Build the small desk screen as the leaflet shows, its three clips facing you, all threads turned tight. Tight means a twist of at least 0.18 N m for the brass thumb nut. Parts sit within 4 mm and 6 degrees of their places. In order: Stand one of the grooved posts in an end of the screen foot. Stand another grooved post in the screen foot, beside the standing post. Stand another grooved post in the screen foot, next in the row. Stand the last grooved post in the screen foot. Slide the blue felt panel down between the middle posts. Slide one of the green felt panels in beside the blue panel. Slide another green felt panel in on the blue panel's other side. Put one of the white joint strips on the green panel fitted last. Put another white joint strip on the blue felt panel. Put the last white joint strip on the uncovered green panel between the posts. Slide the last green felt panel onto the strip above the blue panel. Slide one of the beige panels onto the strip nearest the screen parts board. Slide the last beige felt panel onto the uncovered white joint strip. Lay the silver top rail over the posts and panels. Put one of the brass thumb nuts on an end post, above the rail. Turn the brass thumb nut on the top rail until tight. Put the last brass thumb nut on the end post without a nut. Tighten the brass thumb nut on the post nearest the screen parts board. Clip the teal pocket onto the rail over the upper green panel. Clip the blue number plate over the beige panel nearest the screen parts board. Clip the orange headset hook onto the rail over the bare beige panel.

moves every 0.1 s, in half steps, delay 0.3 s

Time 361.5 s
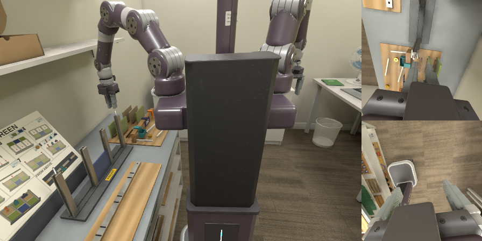C527 R625588480501600501600499494094e605468456 L398604500500600498403501524020e434495472

L497586514
L500558504
L502528500
hold
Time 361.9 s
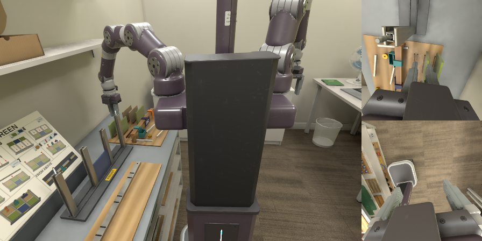C527 R624587480501600500600499494094e605468456 L395624509501600499403502524020e429515479

hold
hold
hold
B508499502
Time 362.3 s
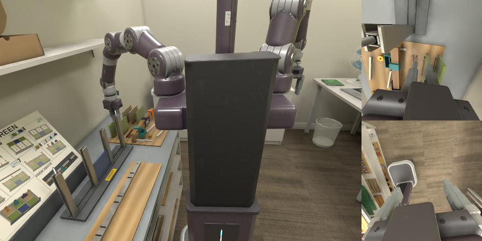C527 R625587480501600500600499494094e605468456 L395628509501600500403501524020e429518480

B521498505
B536496509
B546495512
B553494513
B554494513
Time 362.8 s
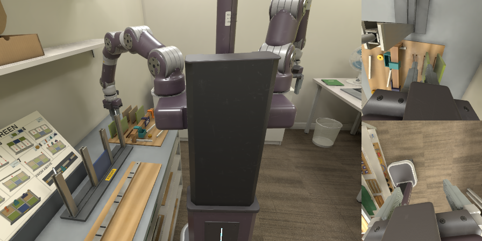C527 R624587482501600501600499495094e606468460 L395628511501600501403501524020e429518483

B549494512
B539496510
B524498506
hold
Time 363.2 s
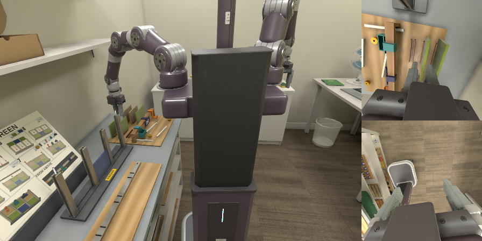C527 R626588509501600500600499499094e607468483 L395628529501600500402501520020e430518500

hold
hold
hold
hold
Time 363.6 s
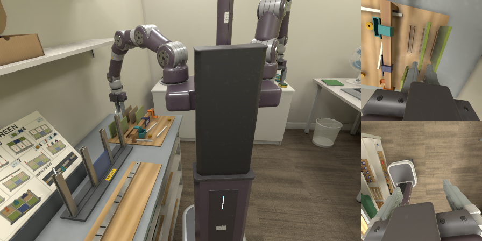C527 R625588522501600500600499501094e608467496 L395628538501600500402501518020e430518509

hold
hold
hold
hold
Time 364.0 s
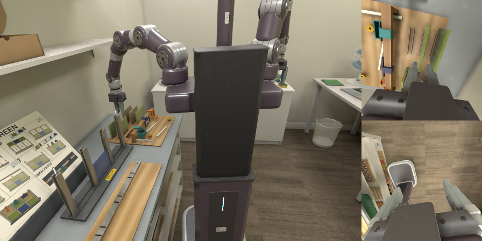C527 R625587520501600501600499501094e608468496 L395628536501600500402501518020e430518509

hold
hold
L502506500
L502514500
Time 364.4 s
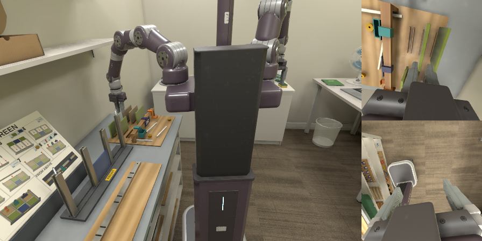C527 R625587521501600501600499501094e608467496 L395628537501600500402501518020e430518509

L502518498
L500516498500502502500
L500510498
L502502498
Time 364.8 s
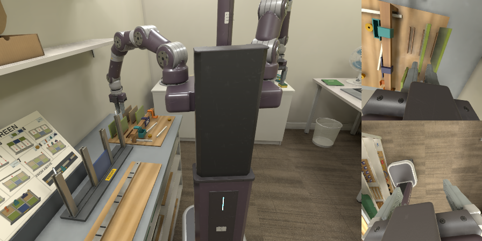C527 R625588521501600500600499501094e608468496 L395630537501600500402501518020e430520509

hold
hold
hold
hold
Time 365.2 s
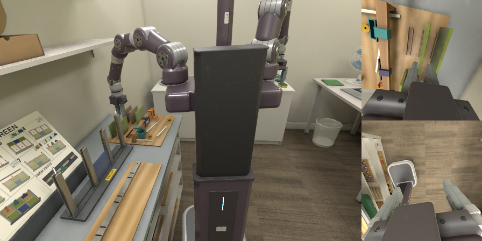C527 R625587521501600501600499501094e608468496 L395633537500600500402500519020e430522509

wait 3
L502510498
L502526500
L502536500
L500540498500498498500
L500536498
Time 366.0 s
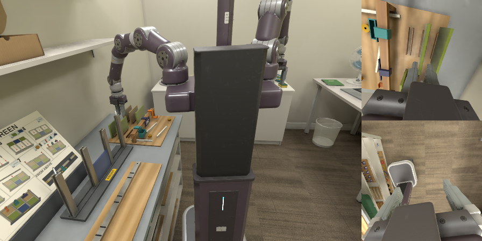C527 R625588521501600501600499501094e608468496 L395634537500600500402500519020e430524510

L502526498
L502512498
hold
hold
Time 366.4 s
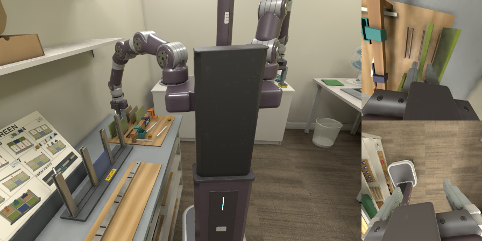C527 R625587521501600501600499501094e608468496 L395642537501600499402501518020e429532510

L502498498500500502487
hold
hold
hold
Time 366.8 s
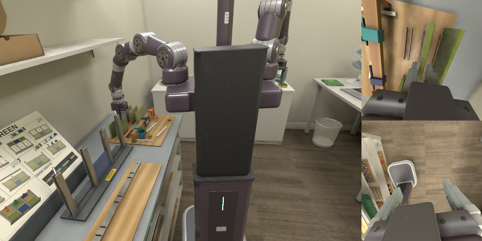C527 R625588521501600501600499501094e608468496 L395644537501600499402501518020e429532510

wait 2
L500480500
L500456498
L501426488
L503406474
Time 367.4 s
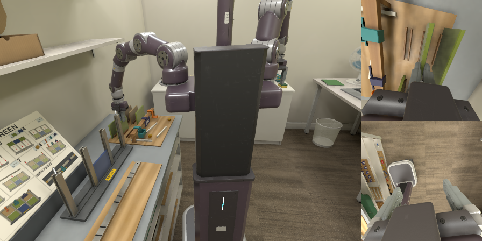C527 R625588521501600501600499501094e608468496 L395644537500600499402500518008e429532510

L499398454
L498402434500500498500
L497412416
L498422400
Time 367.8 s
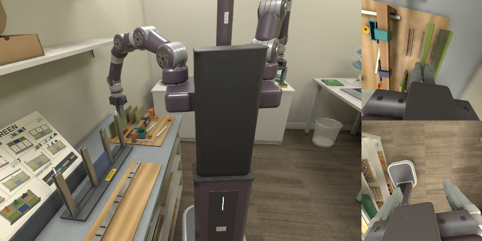C527 R625588521501600500600499501094e608468496 L395630535500600500402500518008e430519508

L498434388
L497442380
L497450374
L497454372
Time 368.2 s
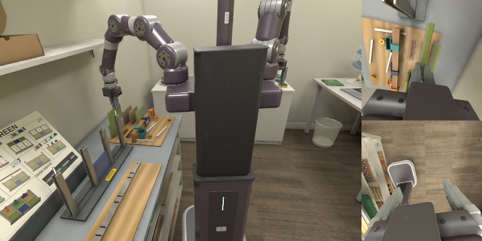C527 R625588521501600500600499501094e608468496 L394612518500600501402500518008e431499497

L497456370498498498500
L499456370
L499456370
L497456370498500500500
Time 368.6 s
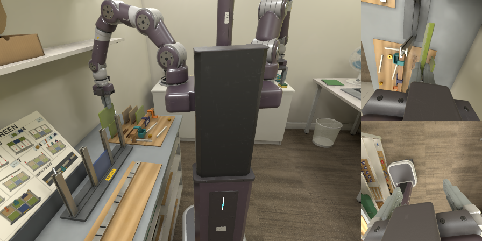C527 R625588521501600500600499501094e608468496 L393600490500600501402500518008e432485476

L497458372
L497456370
L497456370
L495456370
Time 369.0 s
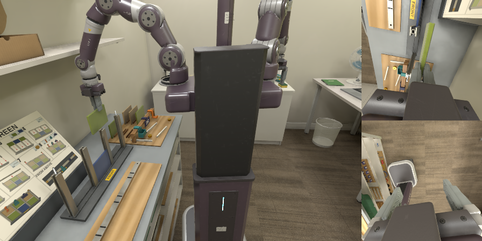C527 R625587521501600501600499501094e608468496 L393592467501600501402501517008e435480464

L495460372498498498500
L497464374
L497472376
L497484380
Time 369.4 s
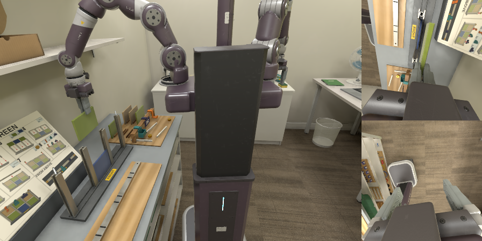C527 R625587521501600501600499501094e608468496 L392582437501600501401500517008e439476447

L496506392
L497528410
L499540444
L501540476
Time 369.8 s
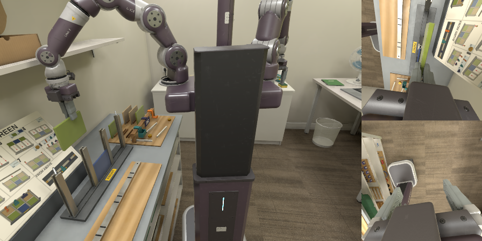C527 R625587521501600501600499501094e608468496 L391578414501600501401501517008e439478438

L500524494
L502508500
hold
hold
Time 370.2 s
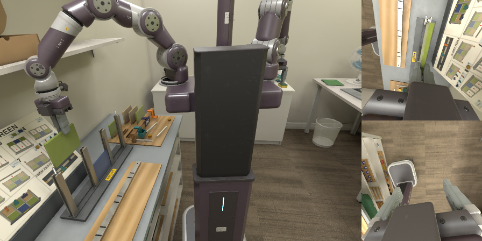C527 R625587520501600501600499501094e608468496 L391586401502600501401502517008e436486430

hold
hold
L502498502
L502498504
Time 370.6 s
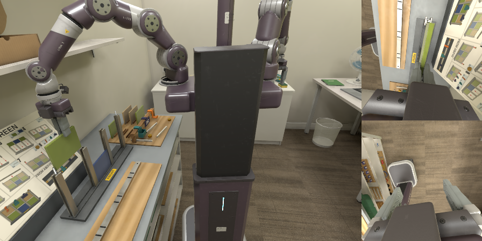C527 R625587521501600501600499501094e608468496 L391586401501600500401501516008e436486430

hold
hold
hold
L502510500500498502500
L502524500
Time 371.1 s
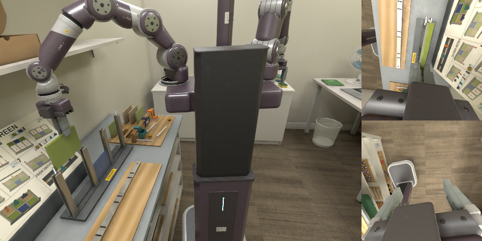C527 R625587521501600501600499501094e608468496 L391586402501600500401501517008e436486430

L502542502
L502560502
L502584502
L502600500
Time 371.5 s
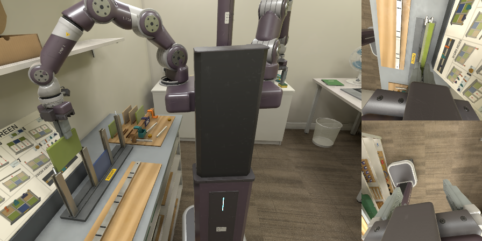C527 R625587521501600501600499501094e608468496 L391590401501600500401501516008e435487429

L500608500
L502610502
L502608502
L502606502
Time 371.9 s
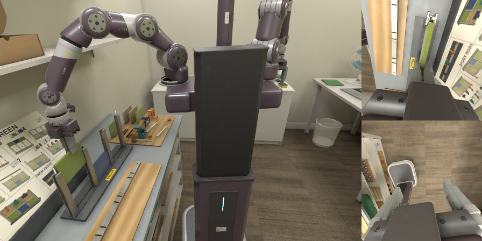C527 R625587521501600501600499501094e608468496 L391611401501600501401501516008e429502425

L502598502
L502584502
L500558500
L500532500
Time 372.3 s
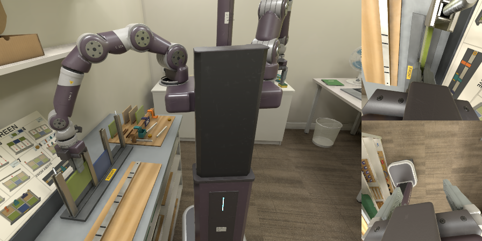C527 R625587521501600501600499501094e608468496 L391631402501600501401501516008e425516423

L502512500
hold
hold
hold
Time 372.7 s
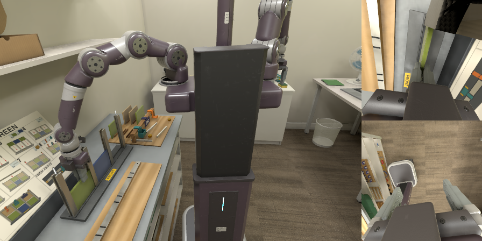C527 R626588521501600501600499501094e608468496 L391642401500600501401500516008e424528422

L502506502500500498512
hold
hold
hold
